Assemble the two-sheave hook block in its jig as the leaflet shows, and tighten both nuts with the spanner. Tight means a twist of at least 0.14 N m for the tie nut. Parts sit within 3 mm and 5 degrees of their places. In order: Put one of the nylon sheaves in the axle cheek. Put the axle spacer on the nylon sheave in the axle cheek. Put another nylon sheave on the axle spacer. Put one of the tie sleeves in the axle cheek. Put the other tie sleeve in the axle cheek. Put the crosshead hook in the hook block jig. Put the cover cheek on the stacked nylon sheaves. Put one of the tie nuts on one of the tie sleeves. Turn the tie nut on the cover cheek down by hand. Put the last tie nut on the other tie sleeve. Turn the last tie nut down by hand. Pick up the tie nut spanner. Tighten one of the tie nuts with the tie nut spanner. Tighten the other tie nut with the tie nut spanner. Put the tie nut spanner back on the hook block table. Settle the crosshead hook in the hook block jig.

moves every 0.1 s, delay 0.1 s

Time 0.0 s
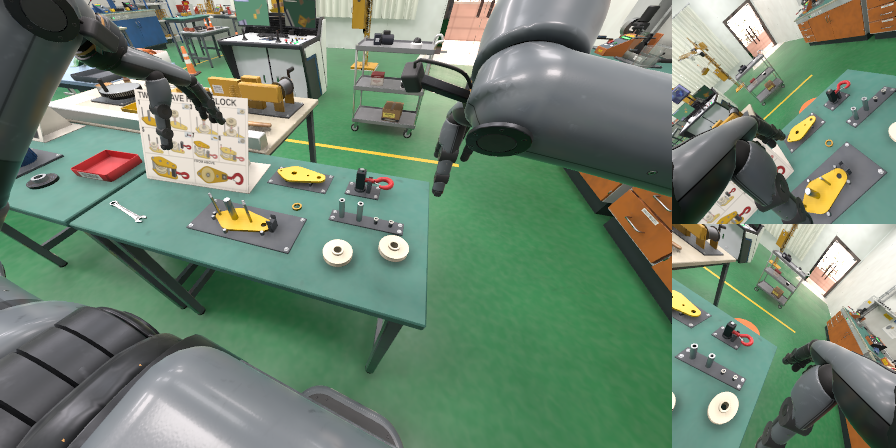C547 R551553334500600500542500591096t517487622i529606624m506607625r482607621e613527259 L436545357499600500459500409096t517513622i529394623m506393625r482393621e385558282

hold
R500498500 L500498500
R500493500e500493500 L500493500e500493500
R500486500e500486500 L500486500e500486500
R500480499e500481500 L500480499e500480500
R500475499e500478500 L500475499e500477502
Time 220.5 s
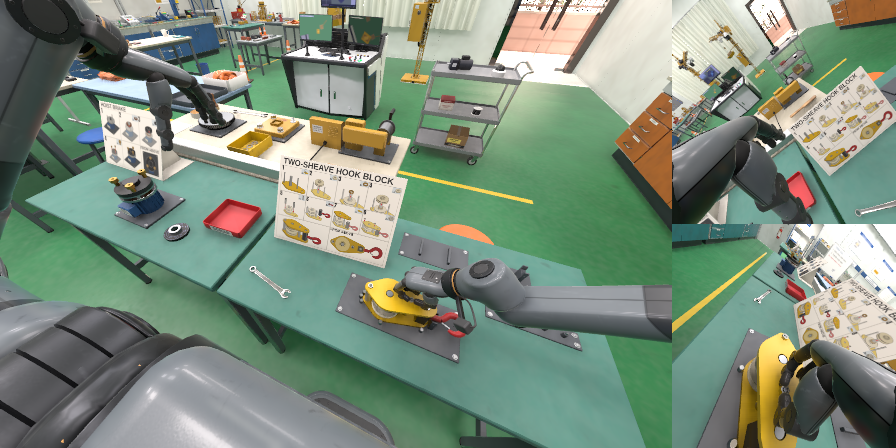C547 R554640314499600499442500582002t517532607i525555609m506545563r486542557e618532253 L436545357499600500459500409096t517513622i529394623m506393625r482393621e385558282

R502501498500559498500
R502501497499558498500
R501502496500558498500e483527529
R501502496500556498500e479527531
R500502496500544498500e480522526
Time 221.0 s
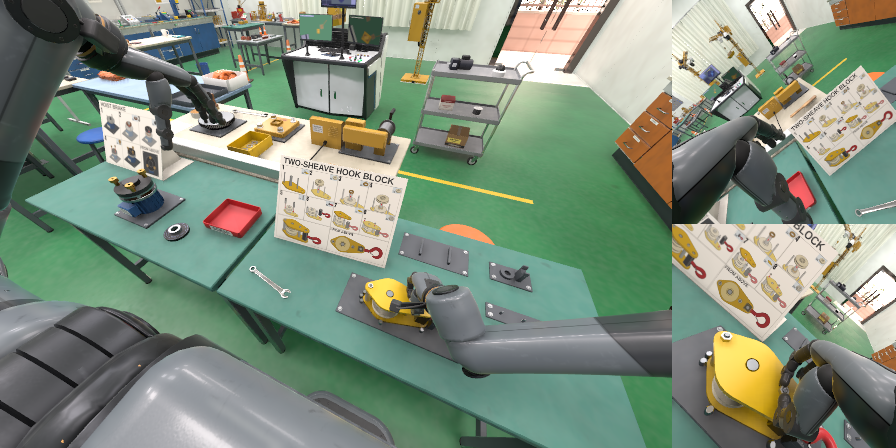C547 R555640313499600500545501589002t517532607i525555608m506545563r486542557e614545262 L436545357499600500459500409096t517513622i529394623m506393625r482393621e386558282

R500502497500529498500
R500502497500515499500
hold
hold
hold
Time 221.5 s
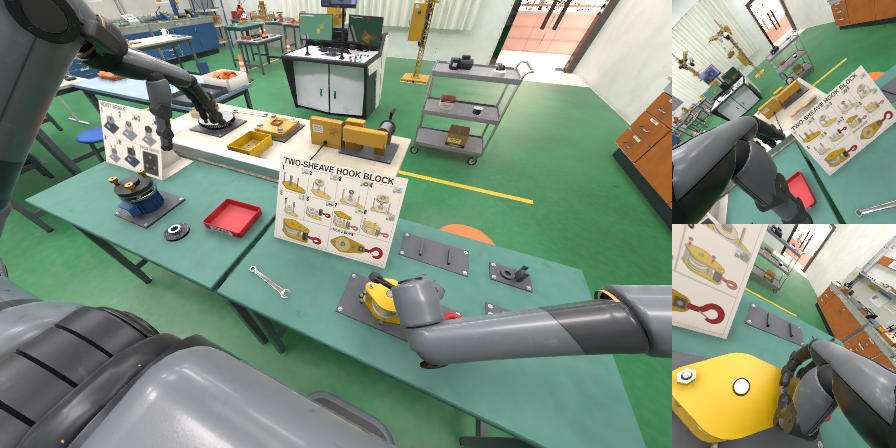C547 R555640313499600501576500566002t517532607i525555608m506545563r486542557e610550266 L436545357499600500459500409096t517513622i529394623m506393625r482393621e386558282

R500501498499495499500t502505499i500495498
R500501499499490499500t501502499i500498499
R500501499500483500500t500499500i500501500
R499501500500474500500e511489488
R499501501500460500500t499498500i500502500e516482480
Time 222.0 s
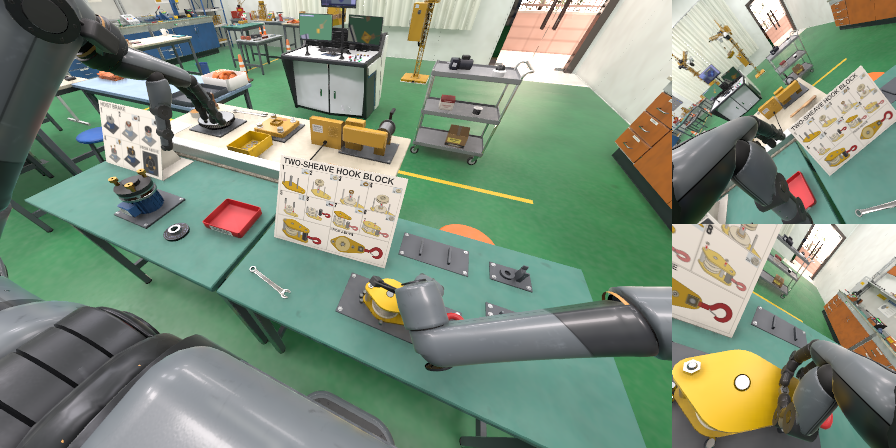C547 R555640313500600500563500578003t517531607i525556608m506545563r486542557e613547263 L436545357499600500459500409096t517513622i529394623m506393625r482393621e386558282

R499500501500448500500t499497500i500502500e519475473
R499500501501442501500t499494500i500506500m500500501r500500501
R498500501501440501500t500493501i501510501m500499505r500499505e513478475
R497500500500439500500t500496501i501511501m500498507
R497500500500439500500t501499501i501509501m500498507r500499505
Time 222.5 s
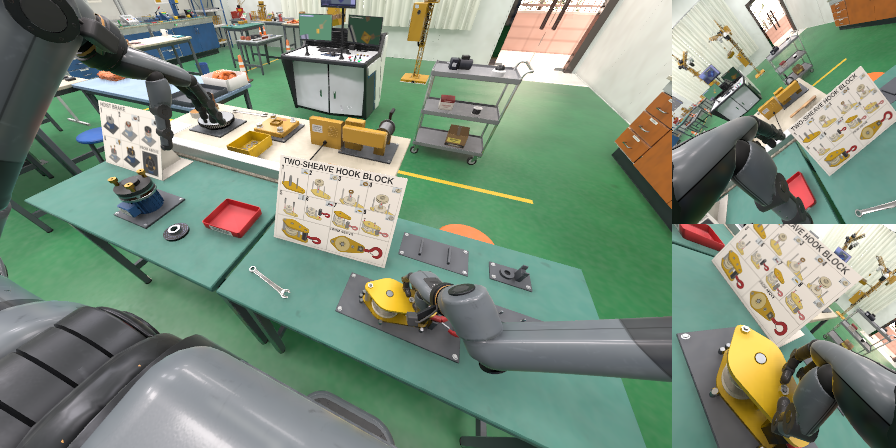C547 R554640314500600500473500596013t517524607i525563608m506544566r487542559e619535252 L436545357499600501459500409096t517513622i529394623m506393625r482393621e385558282

R498500500500440501500i501506501m500500506r500499505
R499500499500441501500i500501500m500501505r500499505
R498500498500440501500t500502499i500496499m500501503
R498500498500439500500t500504499i499493499m500500498r500500499
R498499498500440500500t500505498i499493498r500500497e478514531
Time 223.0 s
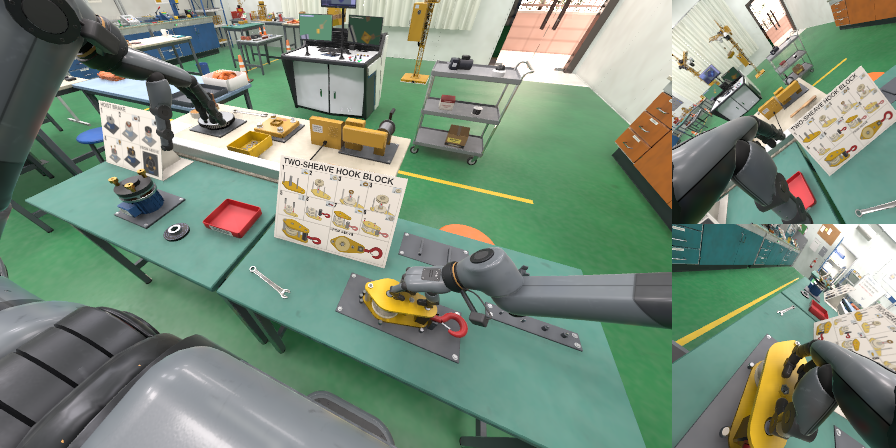C547 R553640314500600500402500522014t518525607i526568608m506544574r487540566e612532261 L436545357499600501459500409096t517513622i529394623m506393625r482393621e385558282

R498499498500440500500t500505499
R500501497499440500500t500499501i500502501m500500503r500500502
R499500498499440500500
R499500498500440500500r500500503
R499500498500440500500
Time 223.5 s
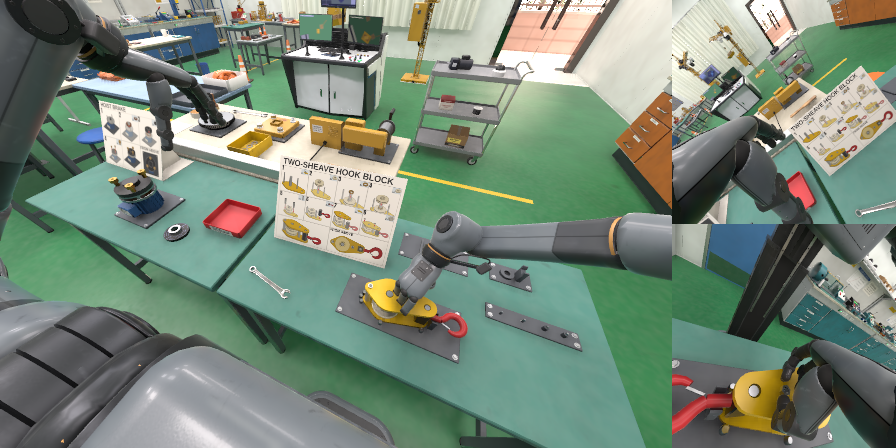C547 R552640313499600500434500425010t518528607i526565608m506544574r487540566e596539277 L436545357499600500459500409096t517513622i529394623m506393625r482393621e385559282

R500500498500440499500e459496522
R501500498500440499500
R501499499500440499500
R501499499500443499500e468484509
R501500499499455499500
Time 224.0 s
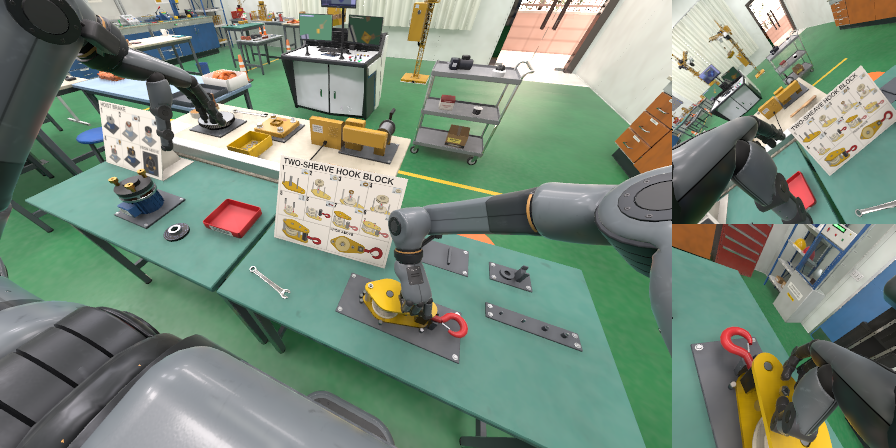C547 R553640312499600501534501406011t518527607i526566609m506544575r487540567e579534285 L436545357499600500459500409096t517513622i529394623m506393625r482393621e385558282

R502500499499470499500
R501500500500485500500
R501500500500495500500
hold
hold
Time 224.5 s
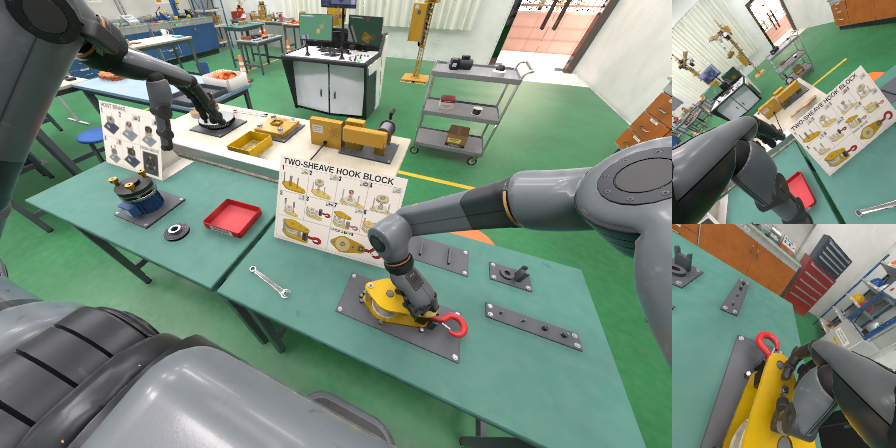C547 R553640312500600500566500425011t518527607i526566609m506544575r487540567e575531286 L436545357499600500459500409096t517513622i529394623m506393625r482393621e385558282

hold
R500500500500501500500t500505500i500496500
R500500500500502500500
R500500500500502500500i500496500
R500500500500502500500t500498500i500496500
R500500500500503500500t500497500i500496500
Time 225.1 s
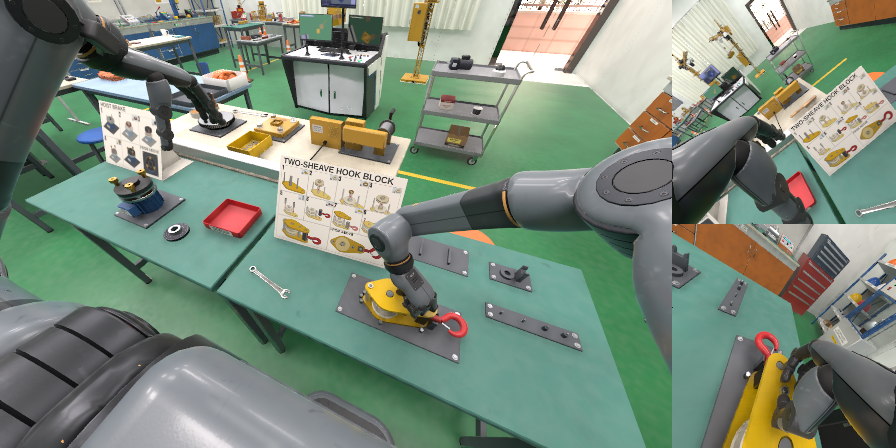C547 R553640312500600500564500423005t518531608i525562609m506544575r487540567e575532286 L436545357499600500459500409096t517513622i529394623m506393625r482393621e385558282

R500500500500506500500i500496500
R500500500500511500500i500495500
R500500500500518500500i500495500
R499500500500534500500t500501500i500500499
R498500500500550500500t500503499i500499498m500500499r500500499e524511493
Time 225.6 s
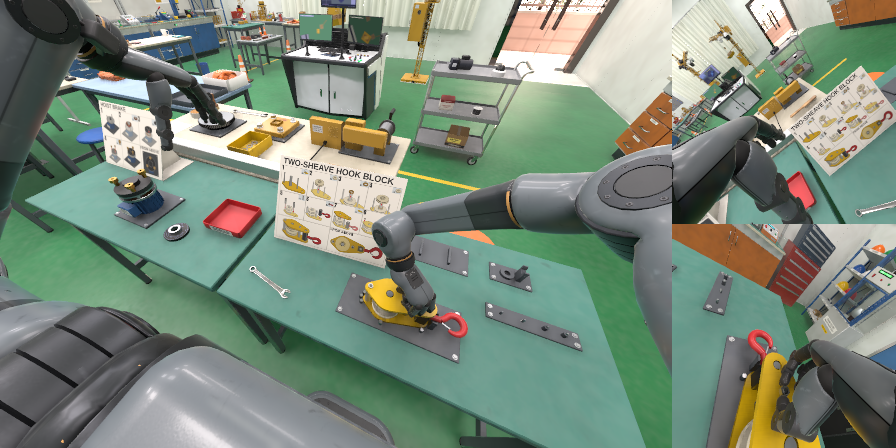C547 R553640312500600500545500411005t518528608i525556609m506544575r487540567e580535285 L436545357499600500459500409096t517513622i529394623m506393625r482393621e385559282

R499500501500557500500t500505498i500497497m500500497r500500497
R499500501500558500500t501506498i500495498
R500500502501559500500m500500497r500500497
R500500502501559500500t501505499i500494498m500500497r500500497
R500500502500558500500m500500497r500500497e538494472
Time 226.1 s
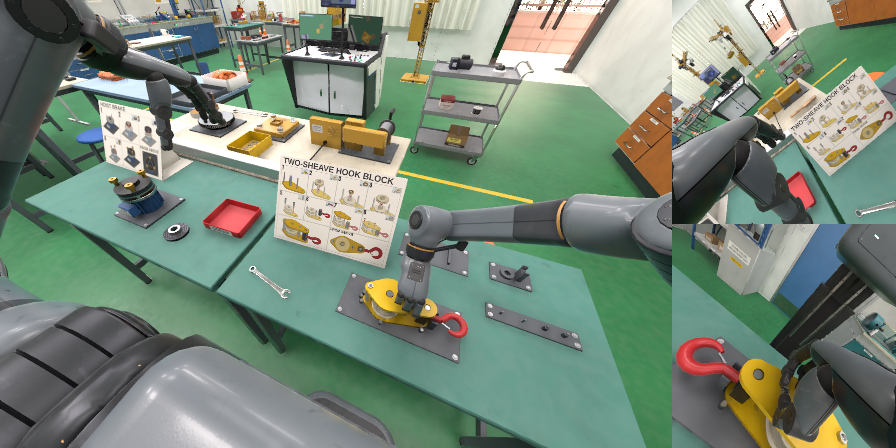C547 R552640313501600500444501417002t517532607i525556608m506544571r487540563e598538276 L436545357499600500459500409096t517513622i529394623m506393625r482393621e385558282

R501500502500558501500t501505499i500494497m500500497r500500497
R502500502501558500500m500500497r500500497
R502501502501558500500m500500497
R502501501501559500500m500500497r500501498
R502500501500558500500t501505498i499493497m500500497r500501498
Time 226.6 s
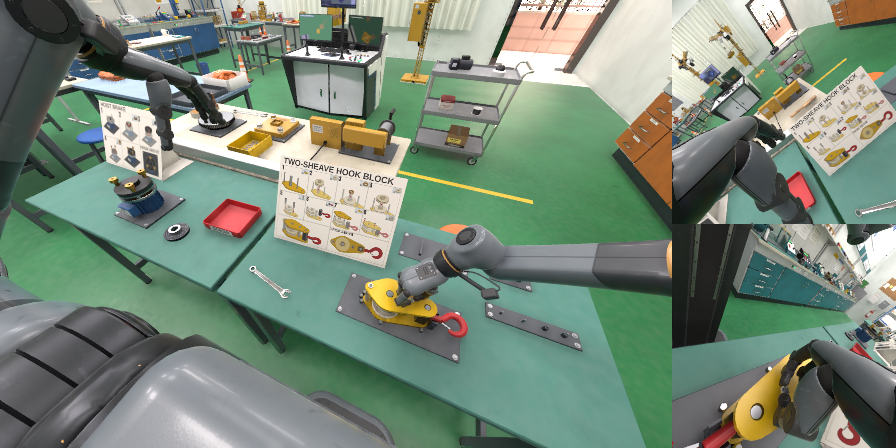C547 R553640314500600500401501511001t517532607i525556608m506544567r487540559e615534259 L436545357499600500459500409096t517513622i529394623m506393625r482393621e385558282

R502500501501558500500
R502500500501558500500
R502500499501558500500m500501499r500501499
R502501499501558499500e504517499
R502501498500558499500
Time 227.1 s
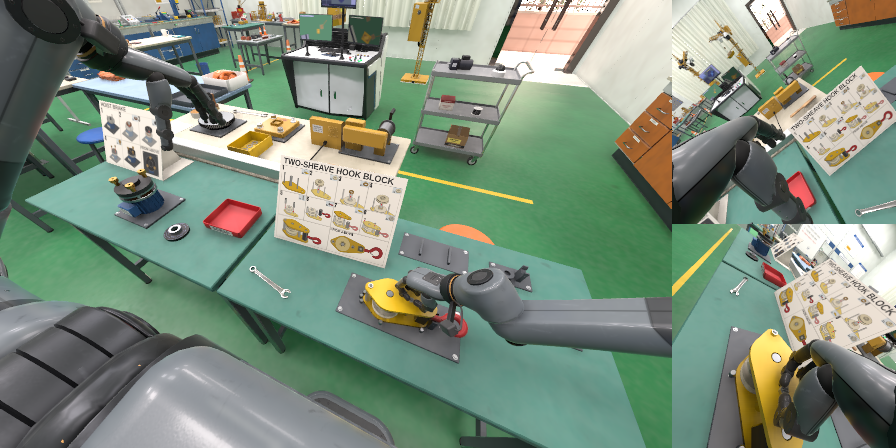C547 R554640314499600500463500593001t517532607i525555609m506545564r487542557e619535252 L436545357499600500459500409096t517513622i529394623m506393625r482393621e386558282

R502501498500559499500e491525521
R501501497500559499500
R500501497500556498500e479526533
R500501497500542498500 L501500500
R500501497500527499500
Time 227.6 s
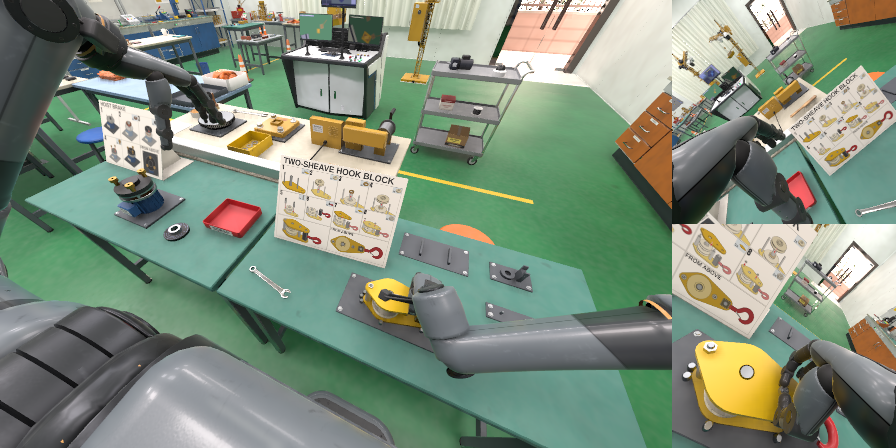C547 R555640313499600500562500578001t517532607i525555609m506545564r487542556e612547264 L436545357499600500459500409096t517513622i529394623m506393625r482393621e386558282

R500501497500513499500
R500501498500504499500
Re497498503
hold
R499501499
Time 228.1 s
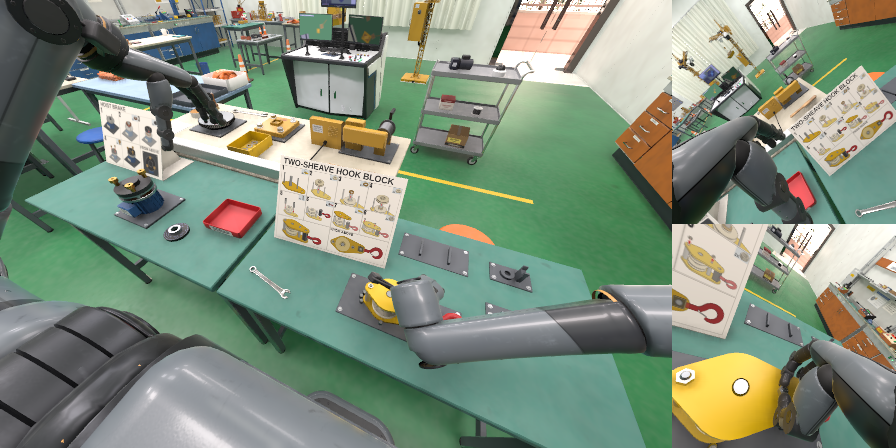C547 R555641312500600500576500565002t517532607i525555609m506545564r487542556e609550266 L436546357499600500459500409096t517513622i529394623m506393625r482393621e385559281

Rt501504499i500495497
R499501499500495500500t500501500i500498499
R499501499500490500500t500499500i500501500
R499501500500483501500t500499500i500501500 L500499499
R499501500500474501500t500498500i500502500
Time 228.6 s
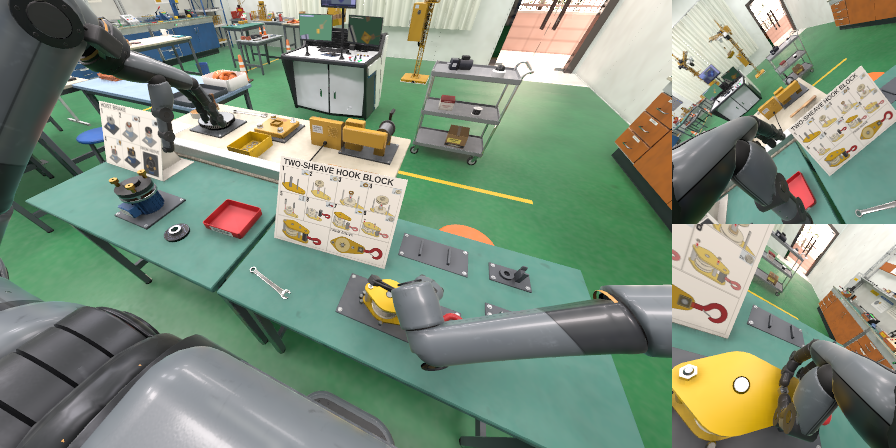C547 R555641313501600500570499572003t517531607i525556609m506545564r487542556e611548265 L436546357499600500459500409096t517513622i529394623m506393625r482393621e386559281

R499500501500460501500t500497500i500502500e516481479
R498500502500448500500t500494500i501507500m500500502r500499502
R498500502500441500500t500493501i501511500m500499505r500499505e517477471
R498500501500440501500t500496501i501511501m500498507r500498506
R497500501500440501500t500499501i501509501m500499507r500499506e506481485
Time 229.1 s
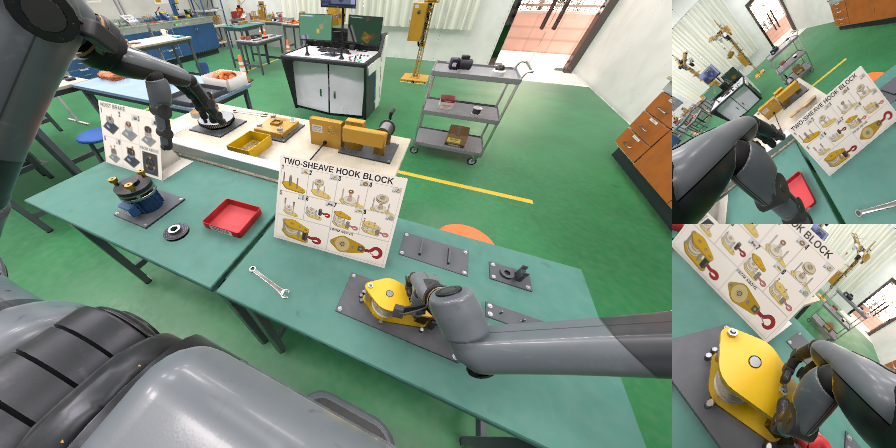C547 R555640314501600500494500600014t517524607i526564608m506544567r487541560e619537253 L436545357499600500459500409096t517513622i529394623m506393625r482393621e385558282

R498500500500440501500t500502501i500503501m500500507r500499506
R498500500500440501500t500501500i500499500r500500504
R498500499500440501500t500503499i499495499m500500501r500500501
R498500499500439501500t500505498i499493498m500500497r500500497
R499500499500439500500i499494498
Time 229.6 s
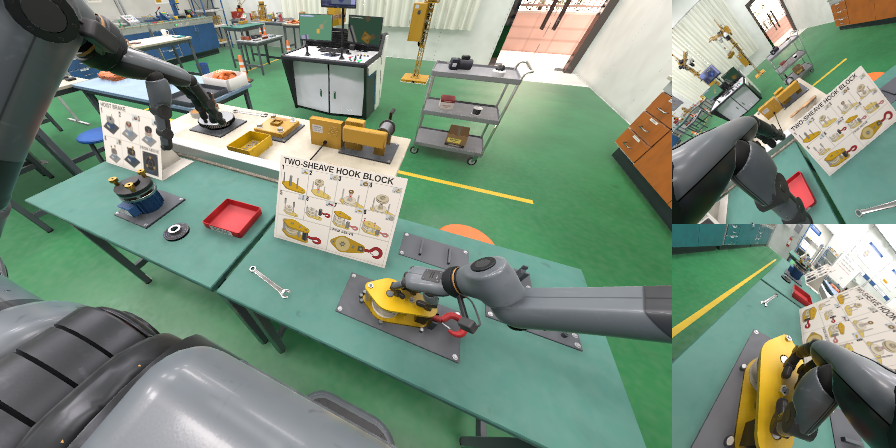C547 R553640314500600500410500543012t517526607i526566608m506544574r487540566e615532258 L436545357499600501459500409096t517513622i529394623m506393625r482393621e385558282

R499499498500440500500t501504499i500495499m500500497r500500497e477510531
R498499498499440500500t500498502i500503502m500500503r500500503e476516530
R499500497499440500500
R500500498499440500500t499496501
R500500498499440500500
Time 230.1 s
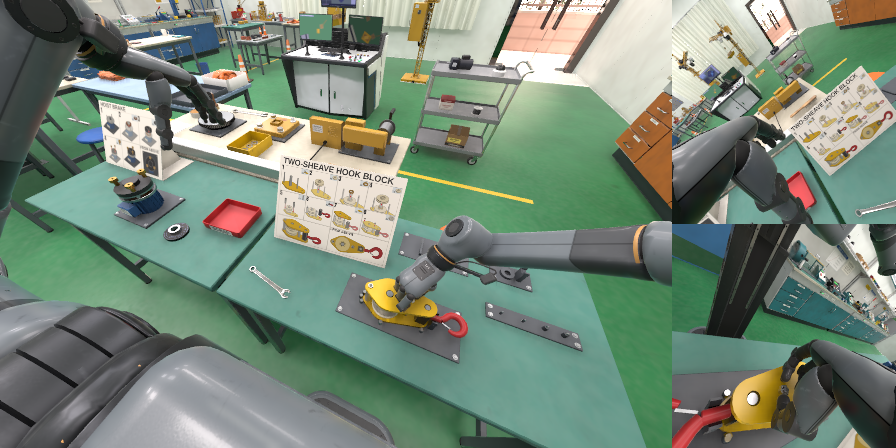C547 R552640313499600501420500440010t518528607i526565609m506543574r487540566e601538274 L436545357499600501459500409096t517513622i529394623m506393625r482393621e385558282

R499500498500441499500e458500527
R500500498500440499500
R502500498500440499500
R503499498499440499500
R503499499499443499500e468484509
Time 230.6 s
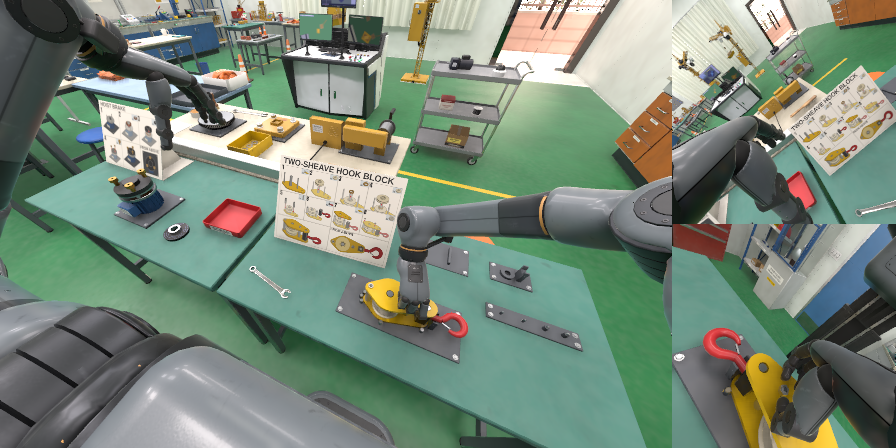C547 R552640312499600501514501401012t517526607i526566609m506544575r487540567e582536284 L436545357499600500459500409096t517513622i529394623m506393625r482393621e386558282

R502500500499456499500i500501500
R501499500500470499500
R501499500500485499500
hold
hold
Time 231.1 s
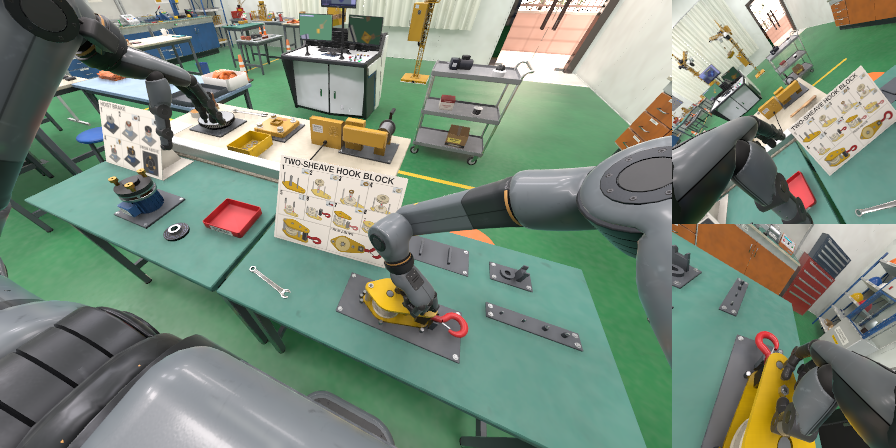C547 R553639312500600500566500425012t517526607i526567609m506544575r487540567e575531286 L436545357499600500459500409096t517513622i529394623m506393625r482393621e386558282

hold
R500500500500501500500t500502500i500497500
Rt500505500i499495500
R500500499500502500500
R500500499500503500500i499495500
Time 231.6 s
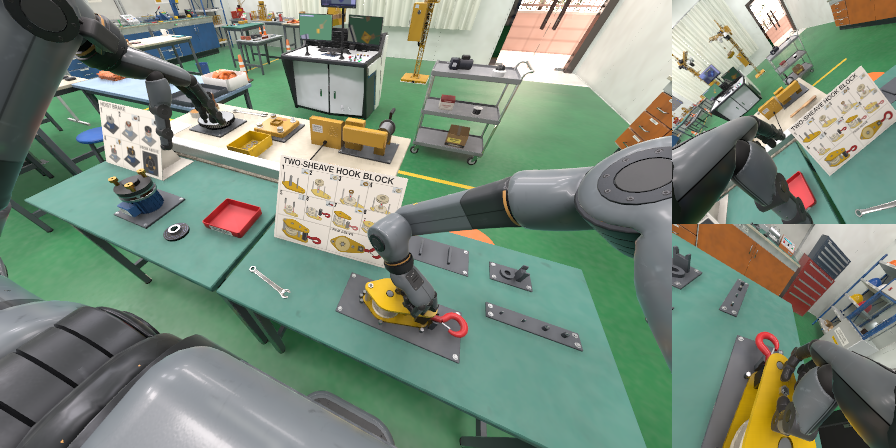C547 R553639312500600500565500424007t517530607i525562609m506544575r487540567e575531286 L436545357499600500459500409096t517513622i529394623m506393625r482393621e386558282

R500500500500504500500t500499500i499495500
R500500500500505500500t500496500i499495500
R500500500500510500500i499495500
R500500500500518500500t500499500i500499500
R499500500500535500500t501503499i500498498m500500499
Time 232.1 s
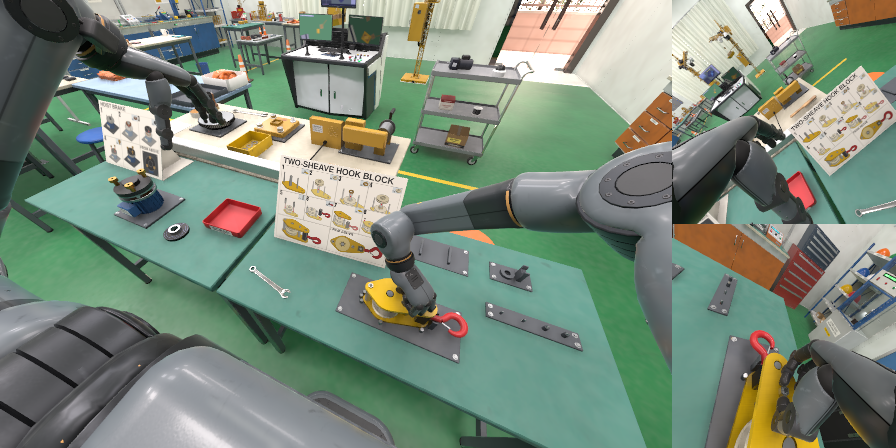C547 R553639312500600500551500414007t517527607i525557609m506544575r487540567e577533286 L436545357499600500459500409096t517513622i529394623m506393625r482393621e385558282

R498500501500550500500t501506498i500497497m500500497r500500497
R499500501500557500500t501507498i500495497e530511490
R499500501501558500500m500500497r500500497
R500500502501558500500i500494498m500500497r500500497
R500500502500558501500t501505499m500500497r500500497
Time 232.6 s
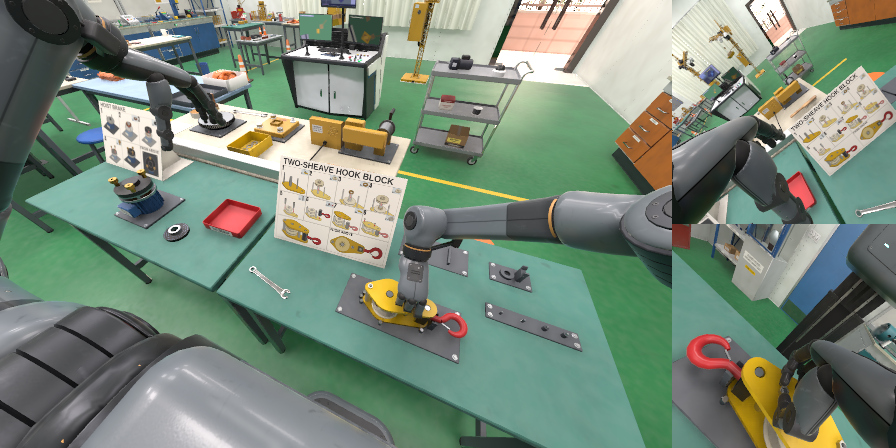C547 R552640313501600500454501411002t517531607i525556608m506544571r487540563e593538279 L436546357499600500459500409096t517513622i529394623m506393625r482393621e385559282

R501501502500559501500m500500497r500500497e540498471
R502501502501559500500t501506499i500493497m500500497r500500497
R502501501501559500500t501506498m500500497
R502501502500558500500m500500497r500501497
R502501501500559500500m500500497
